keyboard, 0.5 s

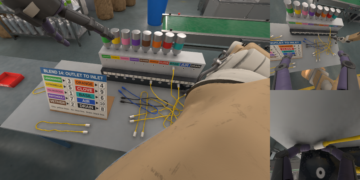R 405 704 507, 8 84 54, -96 -8 26, 25, tips 0 -20 129, 0 21 131. L -134 151 288, 33 82 48, 94 -25 -22, 126, tips 0 75 146, 0 -74 147. Base. Head -45 52. Camera 706, 0 79 61, 100 0 0

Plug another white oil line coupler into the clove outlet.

R> d6 f2 s16 k5 e18 l2 z5 thumb 0 -1 1
